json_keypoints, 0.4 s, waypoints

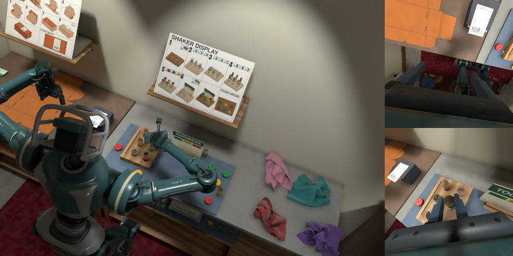R 472 -113 181, 55 45 -70, 63 -78 0, 25. L 332 361 302, 0 0 -100, 0 -100 0, 110. Base. Camera -507 -572 1566, 62 16 -77, 39 -91 12
{"right": {"points": [405.3, -166.3, 265.5, 457.5, -95.4, 180.9, 485.7, -130.3, 181.0]}, "left": {"points": [331.6, 361.2, 422.3, 331.7, 296.1, 302.3, 331.6, 426.1, 302.2]}, "base": [0.0, 0.0, 0.000]}

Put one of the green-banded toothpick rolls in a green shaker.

{"right": {"points": [405.9, -167.1, 242.5, 459.7, -98.3, 158.0, 484.5, -129.0, 158.0]}, "left": {"points": [331.6, 361.3, 422.2, 331.7, 296.2, 302.2, 331.6, 426.2, 302.2]}, "base": [-0.2, -0.2, 0.000]}
